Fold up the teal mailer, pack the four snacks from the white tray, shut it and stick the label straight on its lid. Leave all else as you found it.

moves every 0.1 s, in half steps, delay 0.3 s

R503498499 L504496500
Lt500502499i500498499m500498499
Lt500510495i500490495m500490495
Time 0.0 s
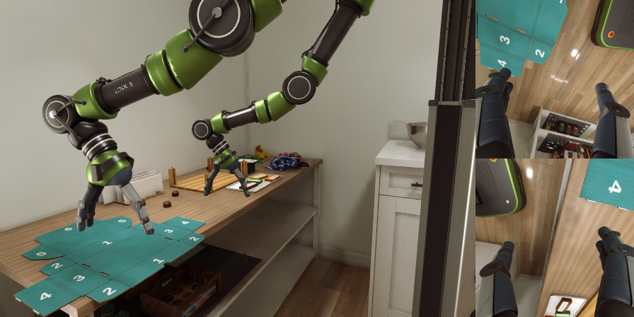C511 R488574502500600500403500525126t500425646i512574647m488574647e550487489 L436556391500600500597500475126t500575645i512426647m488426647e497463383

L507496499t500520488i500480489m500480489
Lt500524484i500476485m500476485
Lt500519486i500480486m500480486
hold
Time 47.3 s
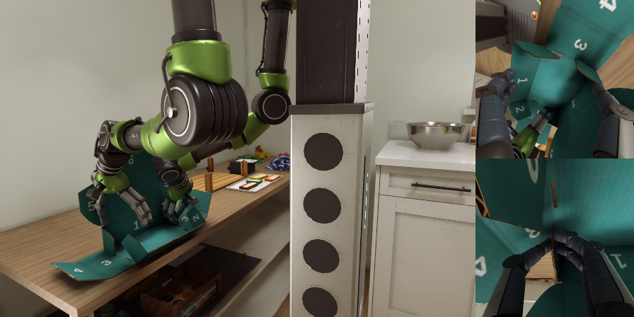C511 R444590486474593528442508419000t500492644i512506646m488507646e524500467 L422571435515598513406510532119t500569645i512433647m488433647e488499360

hold
hold
Rt500516492i500485492 L504498500
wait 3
L501512503500502500500
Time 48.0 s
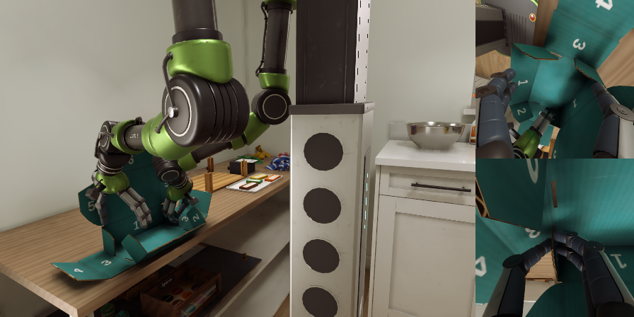C511 R444590486474593528442508419000t500492644i512506646m488507646e524500467 L423571435515598513406510532119t500569645i512433647m488433647e489499360

L500526504500506500500
L500532506499506497500
L501530507498506495500
L501524507498506495500
L503520503498506495500
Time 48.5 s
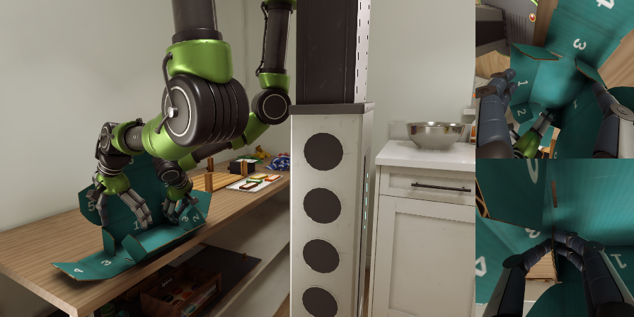C511 R444590486474593528442508419000t500492644i512506646m488507646e524500467 L423574436516598513406510534119t500569645i512433647m488433647e488500361

L504516502
L504516500498502495500
hold
L503514499t500502500
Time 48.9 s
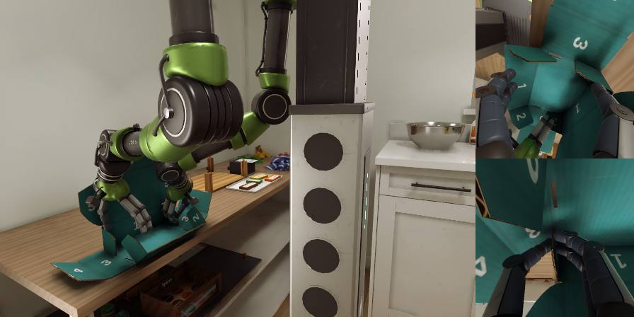C511 R444590486474592528442508419000t500492644i512506646m488507646e524500467 L422577437517598512408512536118t500568645i512433647m488433647e486500363

hold
hold
R499500502500500500500
hold
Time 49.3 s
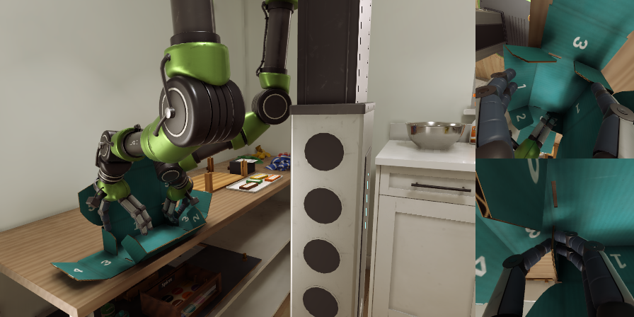C511 R444590486474592528442508419000t500492644i512506646m488507646e524500467 L422577437516598512408511537118t500568646i512433647m488433647e487500362

Lt500502500
hold
R500504500
hold
R499500502500500500500
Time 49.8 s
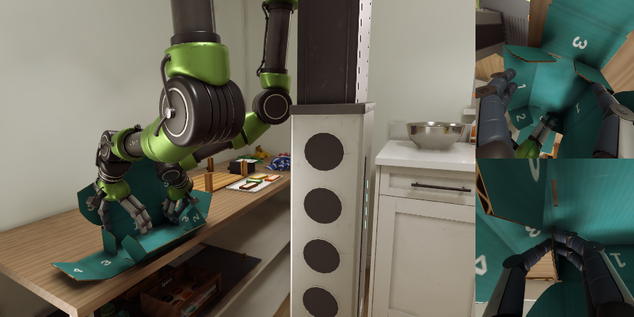C511 R444590486473592528441507419000t500492644i512506646m488507646e525500467 L422577437516598513408510537119t500569645i512433647m488433647e487500362

hold
hold
R500502500
hold
Rt500511495i500489495m500491497 Lt500499501
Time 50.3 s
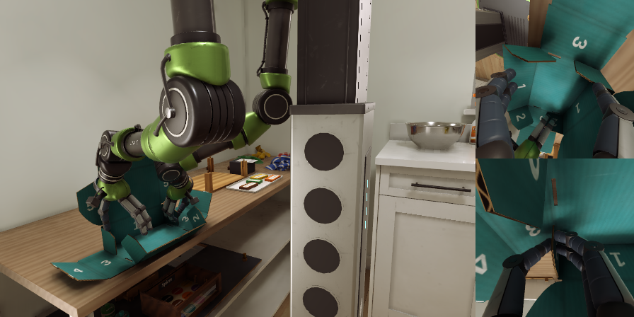C511 R444589486473592528441507419000t500492644i512506646m488507646e525500467 L422577437516598513408510537120t500570645i512433647m488433647e487500362

Rt500503499i500497499m500497500
Rt500499500i500501500m500501500
Rt500498500i500502500m500502500 Lt500499500
Rt500497500i500503500m500504500
Rt500496500i500505500m500505500 Lt500498500
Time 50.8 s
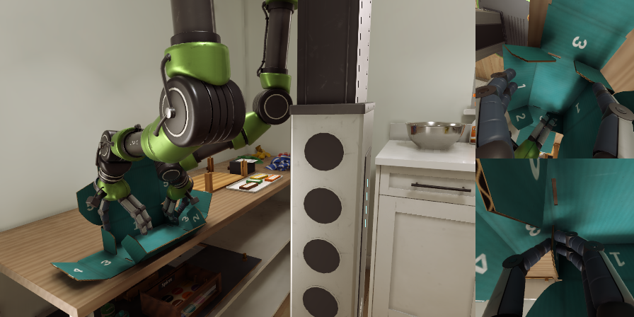C511 R444589486473592528441507419000t500490645i512507646m488508647e525500467 L422577437516598513408510537120t500570646i512433647m488433647e487500362

Rt500495500i500506500m500506500
hold
Rt500498501
hold
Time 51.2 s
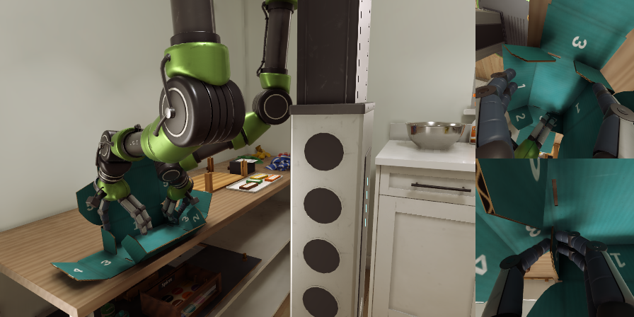C511 R444590486473592528441507419009t500486645i512511646m488512647e525500467 L422577437516598513408510537120t500570645i512433647m488433647e487500362

hold
Ri500501501 Lt500497502
R500496500t500498500i500503501m500502500
R506482496498500495500
R514466493i500502500
R517450490 Lt500497501
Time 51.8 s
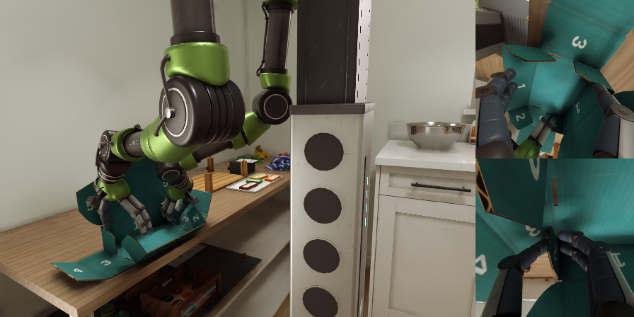C511 R444589486473592528441507419014t500484646i512515647m488515647e525500467 L422577437516598513408510537119t500569645i512433647m488433647e487500362

R525440487502500501500t500498500i500502500m500502500
R548440474505500509500t500498500i500502500m500502500
R576442458511502515500 Lt500497501
R596448447513504521500
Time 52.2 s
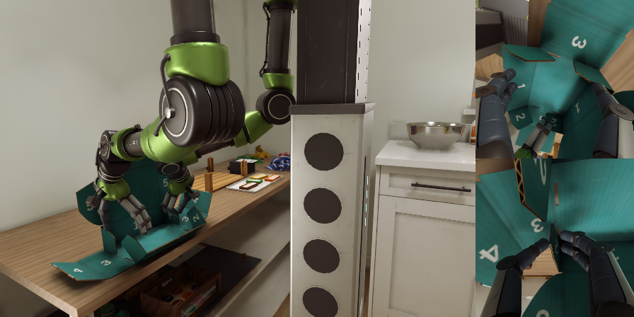C511 R448581484475593528442508419019t500481646i512518647m488517647e530500468 L422577437516598513408510537119t500569646i512433647m488433647e487500362

R598452448513504521500
R569466464509502515500
hold
hold
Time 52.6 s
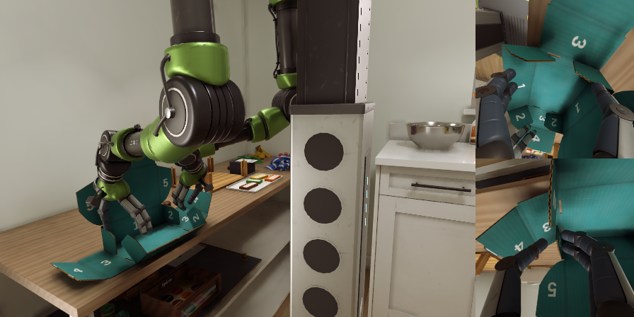C511 R462572476466587534439507421021t500480646i512519647m488519647e545499473 L422577437516598513408510537119t500569645i512433647m488433647e486500362

R501500498 Lt500496501
hold
hold
hold
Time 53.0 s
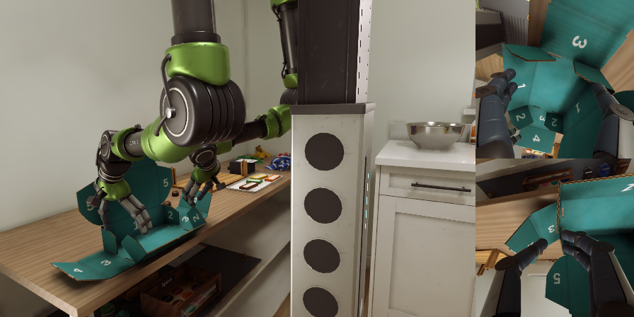C511 R465571475464586536439507421021t500480646i512519647m488519647e548498476 L422577437516598513408510537119t500569645i512433647m488433647e486500362

R497518501t500502499i500498499m500498499
R497534501500502500500t500506498i500495499m500495499
R496544500t500502499i500498499m500498499
R496542498t500507497i500495498m500495498 Lt500497502
R497540497t500501501i500498500m500498500
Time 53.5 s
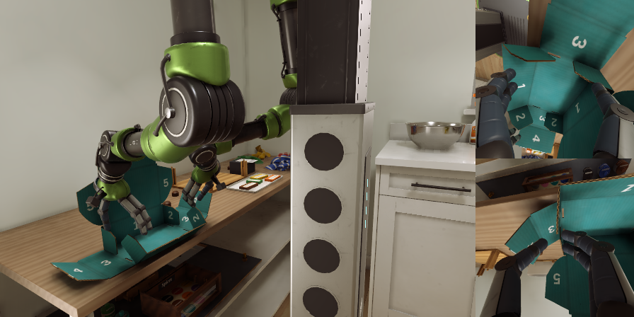C511 R465573475464586536439507421018t500482645i512517646m488517646e547499476 L422577437516598513408510537119t500568645i512433647m488433647e486500362

R499536497t500502500i500498500m500498500
R498524499t500508497i500493498m500493498
R498512499t500500501i500500501m500500501
Rt500505498i500496499m500496499
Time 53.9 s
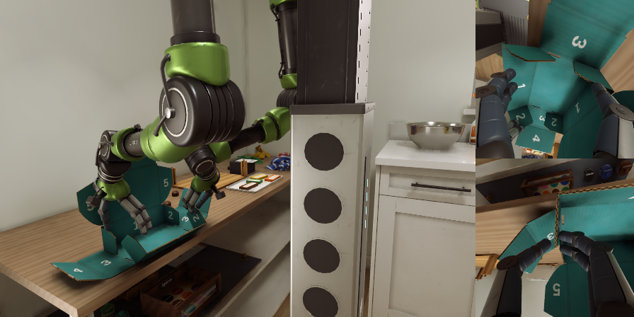C511 R464579474464586536438507421011t500486644i512514645m488514645e545499474 L422577437516598513408510537118t500568646i512433647m488433647e486500362

Rt500498501i500501501m500502501
Rt500507497i500494498m500494498 Lt500498501
Rt500512495i500489496m500490496
Rt500514493i500488495m500489495
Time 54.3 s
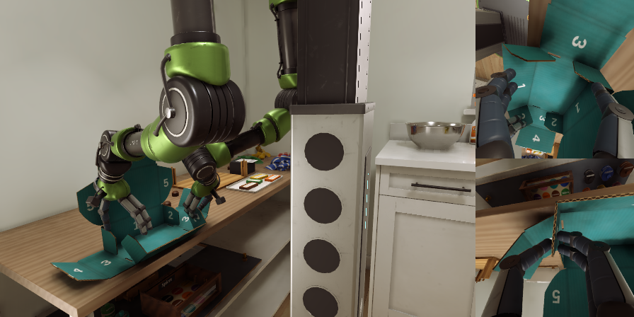C511 R464581474464586536439507421004t500489643i512511645m488511645e544499474 L422577437516598513408510537118t500568646i512433647m488433647e487500362

Rt500511495i500488495 Lt500498500
Rt500511495i500488495m500491497
R497500501499500497500
R490502502493500491500
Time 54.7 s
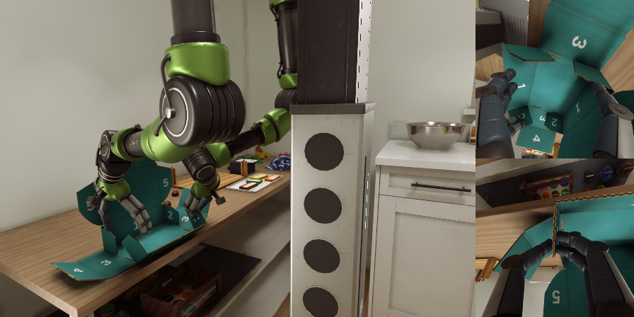C511 R464581474464586536439507421000t500493642i512510645m488507644e544499474 L422577437516598513408510537119t500569645i512433647m488433647e487500362

R481504503486500481500i500488495
R475508509480500470500
R473512513476500464500
R473516517473500461500
R475518518472500458500
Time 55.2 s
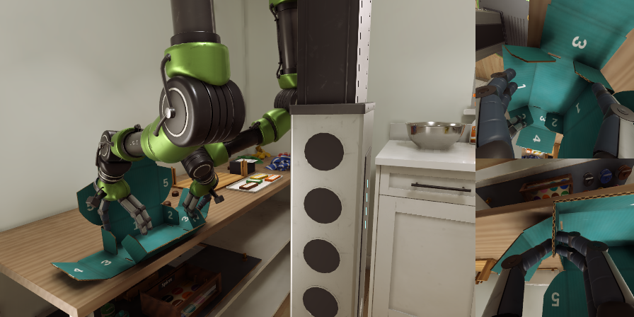C511 R462582475471591530439507421000t500492642i512508645m488507644e542500472 L422577437516598513408510537119t500569645i512433647m488433647e486500362

R476522520472500458500
R477524519473500461500 Lt500497502
R476532520480500470500
R474538520
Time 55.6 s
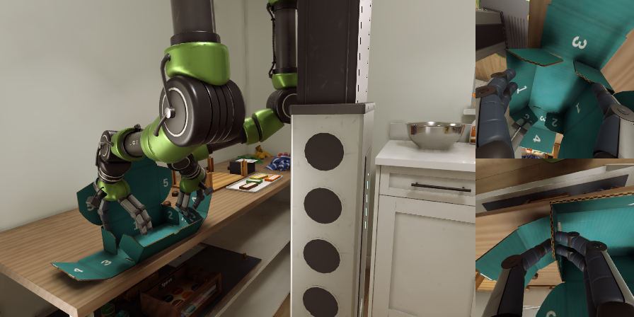C511 R458583477489598518441508420000t500492642i512508644m488507644e531500468 L422577437516598513408510537119t500569645i512433647m488433647e486500362

R480538516
R489532511t500512494i500491497 L505516498497500492500
R497522507m500490495 L506522496500502500500
L509528493504504512500
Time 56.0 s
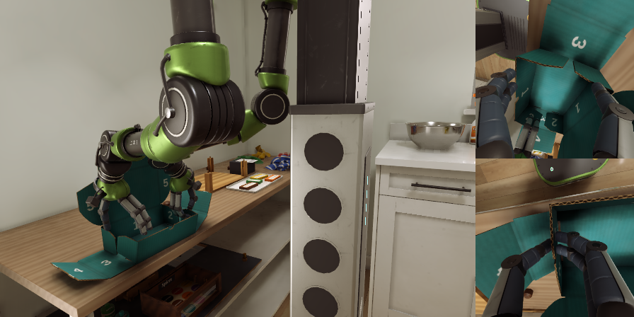C511 R454586480504600507442508419000t500492642i512507644m488507645e520500467 L422577437516598513408510537118t500568646i512433647m488433647e487500362

L511534494507502520500
R504510502 L512536498508498523500t500498500
L511530505506488516500t500498500
L511524511503478508500
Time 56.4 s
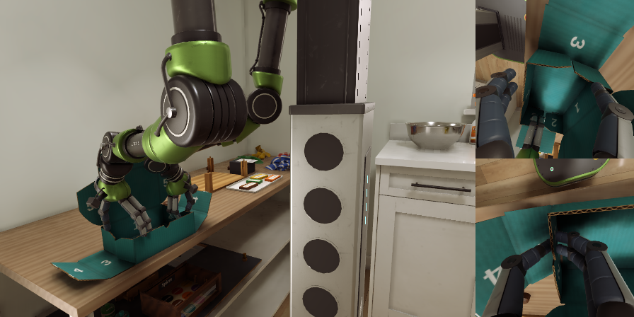C511 R453589481505600507442508419000t500493642i512508644m488507645e518500467 L422578437510598515408503538119t500568646i512433647m488433647e489499359

L510518517500472500500
L508514518499470497500t500496502
L505512513498478495500t500495502
hold
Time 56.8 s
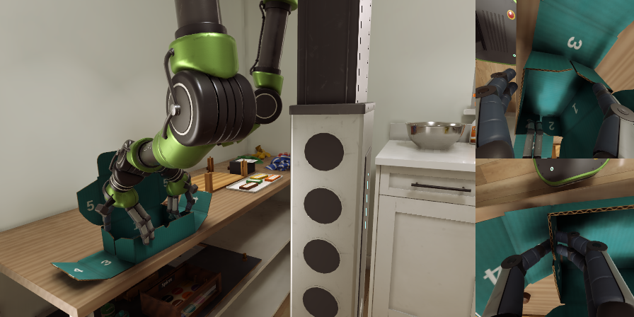C511 R453589481505600507442508419000t500493642i512508644m488507645e518500467 L423581438496598520405490529121t500570645i512433647m488433647e490499356

Lt500494502m500501500
hold
Rt500511495i500492497m500489494 Lt500493502
Lm500503500
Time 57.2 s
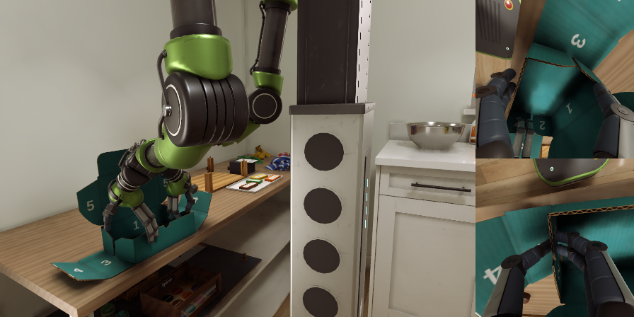C511 R453589481505600507442508419000t500493642i512508644m488507645e518500467 L424581439493598520403489520122t500571645i512433647m488431646e488499356

R499500502500500500500 Lt500492503
hold
Lm500504501
hold
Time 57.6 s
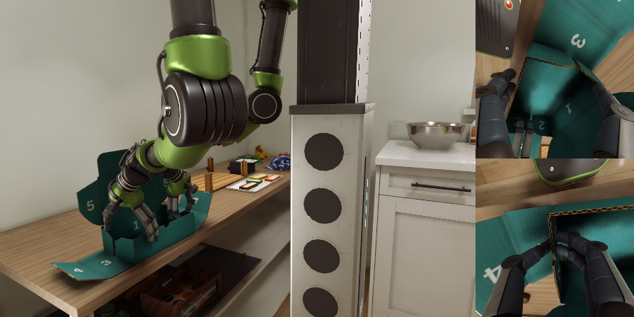C511 R453589481505600507442508419000t500493642i512508644m488507644e518500467 L424581439493598520403489520121t500570645i512433647m488431646e488499356

R500500500500500500500 Lt500492502m500505502
hold
L503510499497498492500m500506502
hold
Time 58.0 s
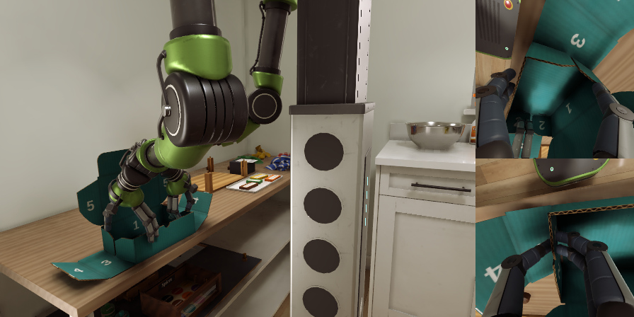C511 R452588481505600507442508419000t500493642i512508644m488507644e518500467 L424581439492598520403488520121t500570645i512433647m488430646e488499356

Lt500492502m500507502
Rt500506498i500496499m500494498 L502510501t500493502
Rt500500499i500499500m500499500 Lm500507502
Rt500499500i500501500m500501500
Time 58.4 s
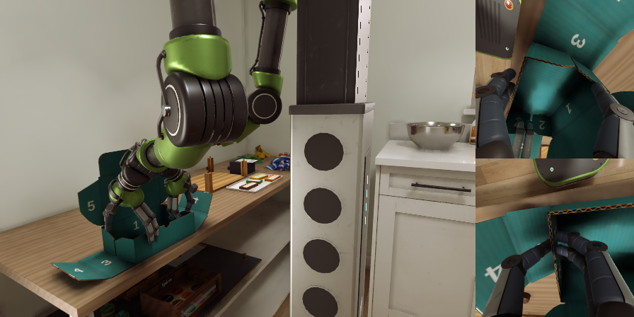C511 R452588481505600507442508419000t500493642i512508644m488507644e518500467 L424581439493598519403489520119t500568645i512433647m488431646e488499356

Rt500499500i500501500m500501500 Lt500494502m500508502
Ri500501500
hold
hold
hold
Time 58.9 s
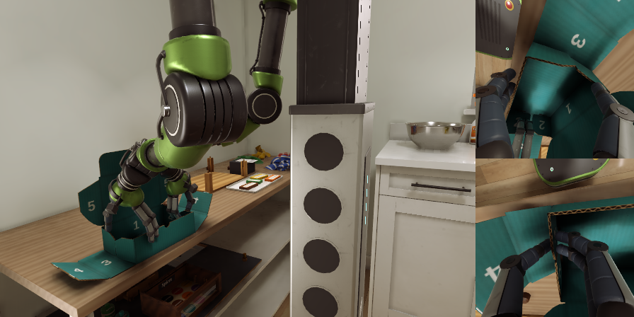C511 R452588481505600507442508419002t500490643i512510645m488509645e518500467 L424581439493598519403489520119t500568645i512433647m488432646e488499356

R503492499t500498500i500502500m500502500 Lm500508502
R510478496
R516460492 Lm500508503
R517446490t500497500i500502500m500503500
R520438504494500504500t500489502i500510501m500511501 Lt500494503
R525434532482500512500t500488502i500512501m500512501 Lm500508502
R531430556473500519500t500490502i500510501m500510501
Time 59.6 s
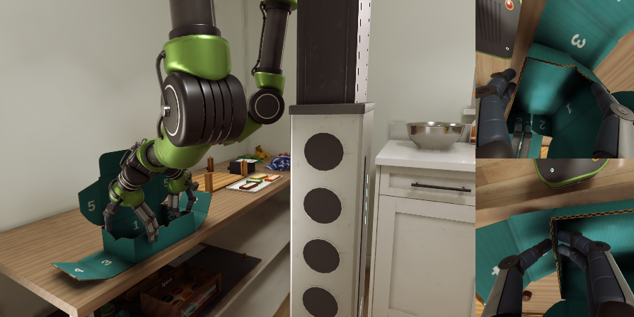C511 R454584480505600507442508419006t500489643i512512645m488511645e522500467 L424581440493598519403489520119t500568645i512433647m488432647e488499356

R534428573467500523500t500494501i500506501 Lt500497501m500504501
R536428576464500524500m500503501 Lt500495501i500503501
R536432576464500524500 Lt500492501i500506501m500506501
R533452570464500524500 Lt500489502i500507502m500508502
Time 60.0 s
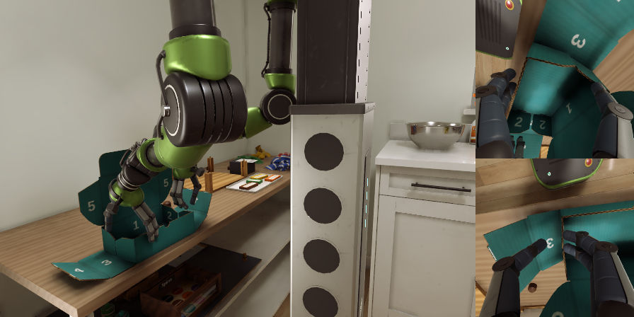C511 R459572486496600494442493419029t500476645i512523646m488523646e535500467 L424581440493598519403489519119t500568646i512433647m488432647e488499356

R535486562466500525500 Lt500491502m500507502
R536518554466500525500 Lt500492502i500502500
R536536550465500527500 Lt500495501i500499499m500505501
R535542547465500527500 Lt500497501i500498499m500504501
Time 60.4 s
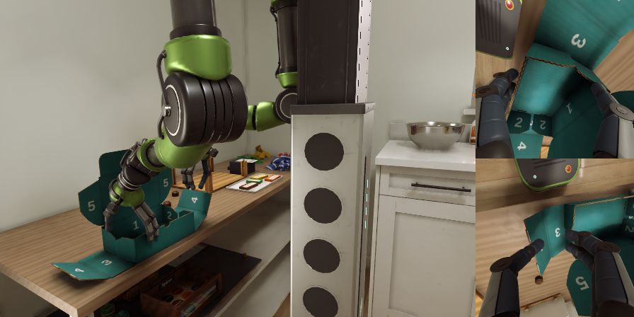C511 R464563496484596475444471422032t500475645i512524646m488524647e542500462 L424581440493598519403489520115t500567646i512438648m488432647e488499357

R535542547465502527500 Li500497499
R535542547466502525500 Lt500498501i500497499m500503501
R535542547464502524500 Lt500498501
R531546535464500524500 Lt500498501m500503501
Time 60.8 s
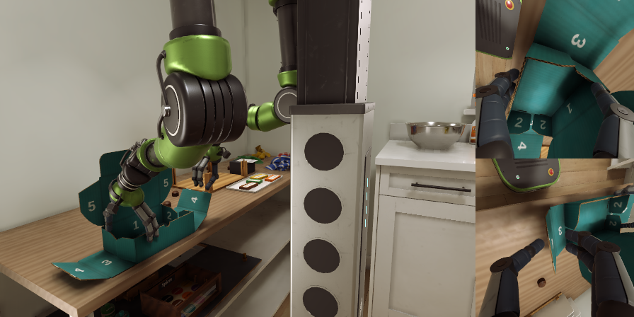C511 R470568504471585456451447431032t500475645i512524646m488524647e540500459 L424581440493598519403489520116t500568645i512438648m488431646e488499357

R524550516465500527500 Li500498500
R515556489465500527500 Lt500498501m500503501
R505562463467500527500
R499554456472500521500
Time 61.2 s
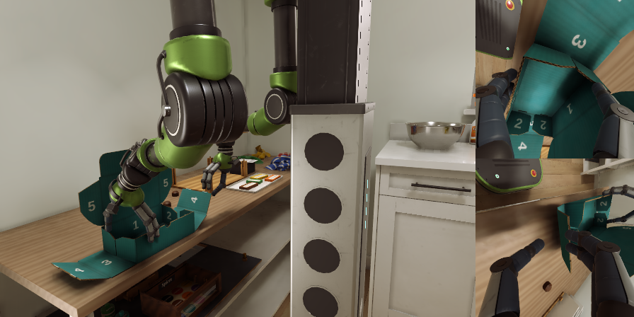C511 R475575511459569440459428444032t500475645i512524646m488524647e533500464 L424581440493598519402489519120t500569645i512435647m488430646e488499356

R498536469484500513500 Lt500496501i500501500m500505501
R498516484493500506500 Lt500494501i500502500m500506501
Lt500494502
hold
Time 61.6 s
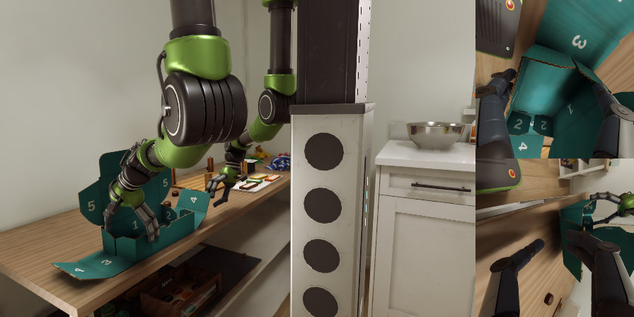C511 R476585505450549429472413460032t500475645i512524646m488524647e530500469 L424581440493598519402490519122t500570645i512434647m488429646e488499357

Lt500496502m500505502
R498498499t500498500i500502500m500502499 Li500499500m500504502
R486498498497498501500 Lt500497501
R474496495497496503500t500496500i500504500m500504500 Lm500504501
R469492487495496502500t500496500i500504500m500504500 Li500499500
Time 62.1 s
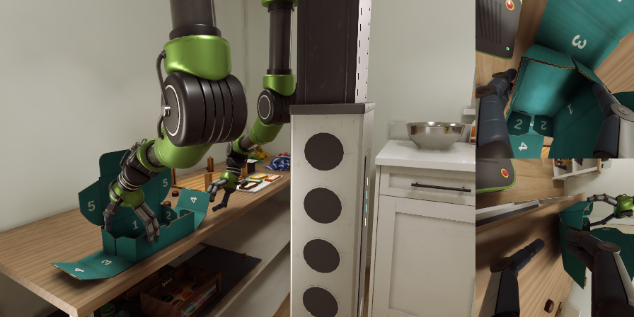C511 R475585504449548429472412460033t500475645i512524646m488525647e530500469 L424581440493598519402489519121t500570645i512436647m488429646e488499357

R472490478494496504500t500496500i500504500m500504500
R476486470492498503500t500496500i500504500m500504500
R476486464491500507500
R474486459488500508500
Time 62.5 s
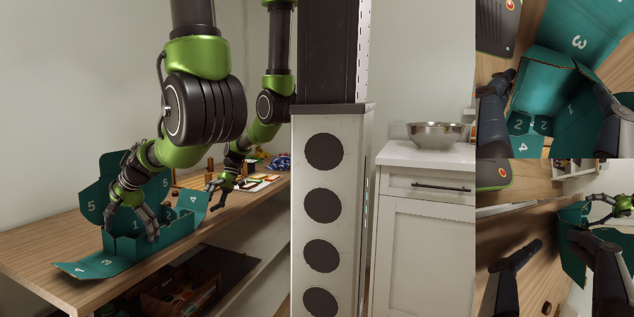C511 R472584503450546427474411462040t500471645i512528646m488528646e529500471 L424581440493598519402490519122t500571645i512434647m488429646e488499357

R471486455485500509500
R468486452485500509500
R467486449488500508500i500501500
R466488447491500507500
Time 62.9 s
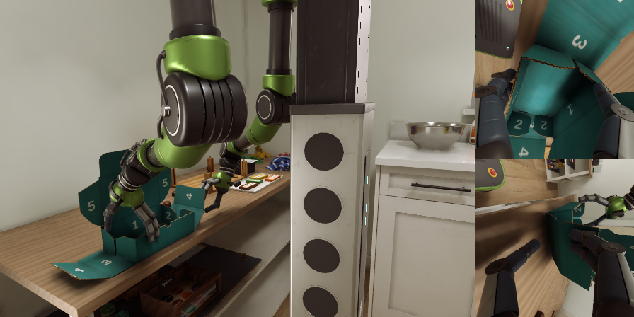C511 R467582497449539423478408468046t500468645i512531646m488531646e530500470 L424581440493598519402490519122t500571645i512434647m488429646e488499357

R464488446
R463488443503502499500
R464488446509502495500
R474490459
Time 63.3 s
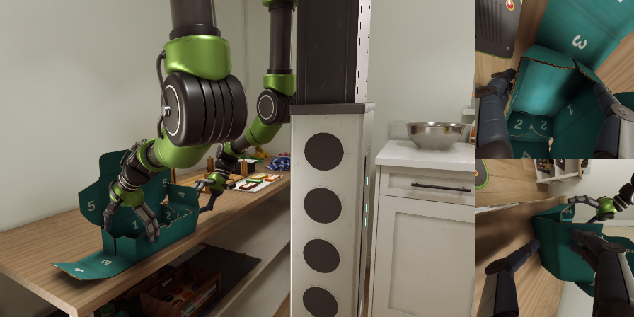C511 R462580489448533421482406473047t500468645i512531646m488531646e531500468 L424581440493598519402490519122t500571645i512434647m488429645e488499357

R486494477506500496500i500501501
R495496491503500499500
Ri500501501
hold
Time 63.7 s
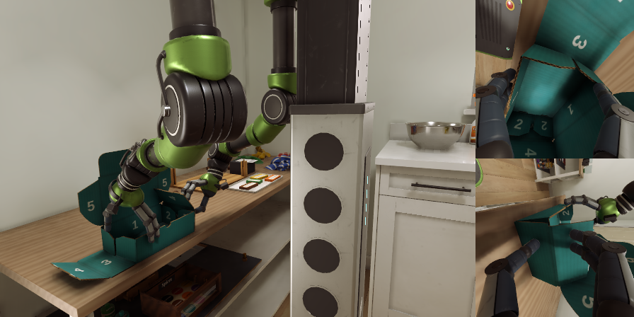C511 R457578481448537423480407469047t500468645i512531646m488531646e534500464 L424581440493598519402490520123t500571644i512434647m488429645e488499357

hold
R495502496512500492500
R492502492524500484500
R489502489533500477500
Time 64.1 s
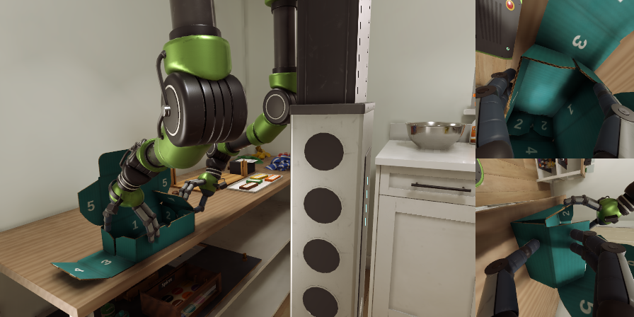C511 R457578481448537423479407469047t500467645i512532647m488531646e535500464 L424581440493598519402490520123t500571644i512434647m488429645e488499357

R489500489536500476500
R490502487536500476500i500500499
R492502488538500477500
R492504488538500477500i500500499
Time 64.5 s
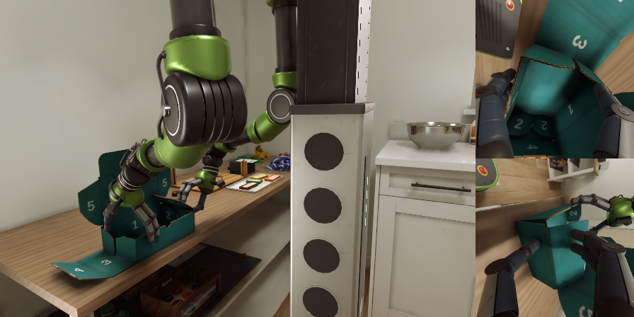C511 R456578480453553430470415456047t500467645i512532647m488531646e538500462 L424581440493598519402490520123t500571644i512434647m488429645e488499357

R492504488539500475500
R492506488537500474500t500504500i500497500m500497500
R491508490539500475500t500506499i500496500m500496500
R493510491538500477500t500505499i500496500
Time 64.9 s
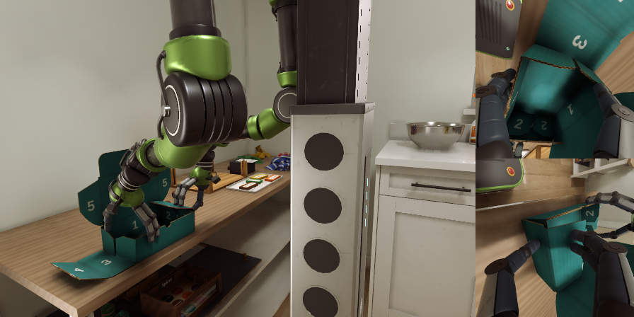C511 R455579478463575445458434438047t500467645i512532646m488531646e542500462 L424581440493598519402490520123t500571644i512434647m488429645e488499357

R492512492538500477500
R494514493536500476500t500504500i500496500m500496500
R496514494537500474500t500503500
R495514496537500474500t500503500i500496500m500496500
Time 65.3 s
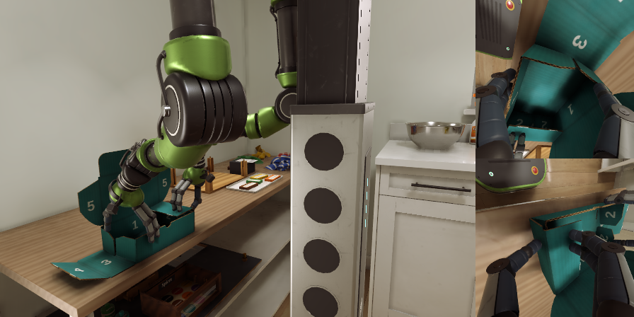C511 R454581477473588461451452427040t500472645i512529646m488529646e540500465 L424581440493598519402490520123t500571644i512434647m488429645e488499357

R497516497536500476500t500504500i500496500m500496500
R496514498533500477500m500496500
R498514499533500479500t500504500i500497500
R500514500527500481500i500497500m500497500
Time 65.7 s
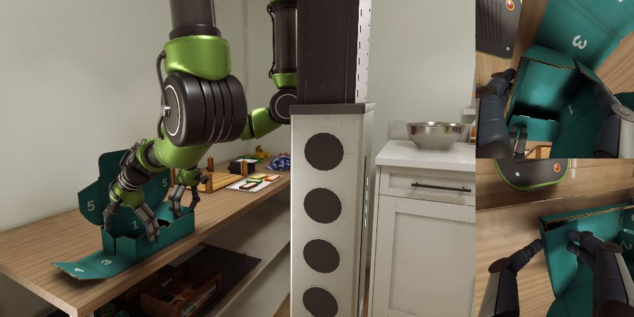C511 R454583477486597480446476419033t500475645i512525646m488525646e534500468 L424581440493598519402490520123t500571644i512434647m488429645e488499357

R502514501525500482500t500504499i500497500m500497500
R504514502521500485500t500504499i500497500m500497500
R503514503519500486500i500497500m500497500
R505514504516500487500i500497500m500497500
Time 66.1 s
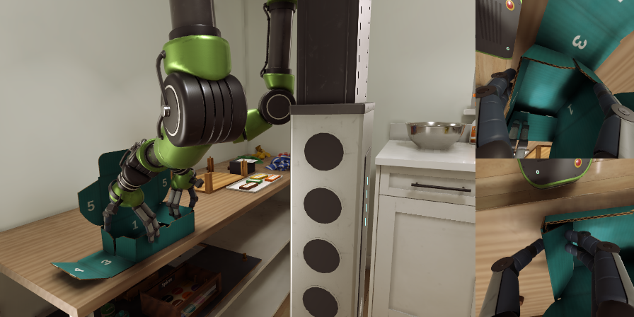C511 R454585478498600498444498417026t500479644i512522646m488522646e527500468 L424581440493598519402490520123t500571644i512434647m488429645e488499357

R505512504514500488500t500502500m500497500
R506514507
R508518508502500496500
R509520510492500503500
